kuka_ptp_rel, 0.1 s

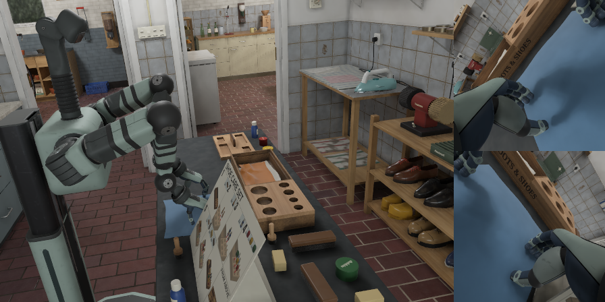R joints 116 12 37 131 51 42 21, 416 -125 21, 1 0 -100, 100 -2 1, 44, tips 13 11 104, 18 68 105, 3 68 105, -10 68 102. L joints 115 -1 44 124 56 36 28, 421 52 22, 1 0 -100, -100 3 -1, 44, tips 12 -11 104, 17 -67 105, 3 -67 105, -11 -68 103. Torso joints 704. Base. Camera 359 -1210 728, 14 91 -39, 98 -19 -8

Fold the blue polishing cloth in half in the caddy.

R: PTP_REL {A1 -0.39, A2 -0.10, A3 -0.15, A4 -0.22, A5 -0.13, A6 0.29, A7 -0.08}
L: PTP_REL {A1 -0.36, A2 -0.03, A3 -0.27, A4 -0.24, A5 -0.20, A6 0.29, A7 -0.19}
